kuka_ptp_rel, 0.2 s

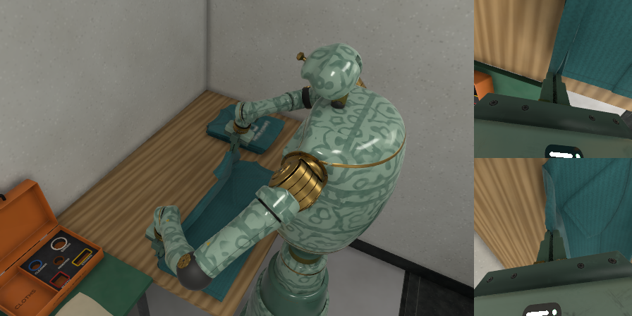R joints 46 42 -64 111 80 -106 2, 424 -193 185, 21 0 -98, -98 -2 -21, 4. L joints 38 51 -68 94 66 -74 -21, 428 307 77, 21 1 -98, -98 -3 -21, 4. Torso joints 478. Base. Camera -118 885 1203, 33 -68 -66, -87 -48 6

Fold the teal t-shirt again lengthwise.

R: PTP_REL {A1 -1.04, A2 -0.45, A3 -0.10, A4 -1.24, A5 -1.58, A6 1.43, A7 -1.20}
R: GRIP(2.7)
L: PTP_REL {A1 -0.73, A2 -1.01, A3 0.01, A4 -1.91, A5 -0.86, A6 1.28, A7 -1.02}
L: GRIP(0.2)
SET_torso({t1 9.3})
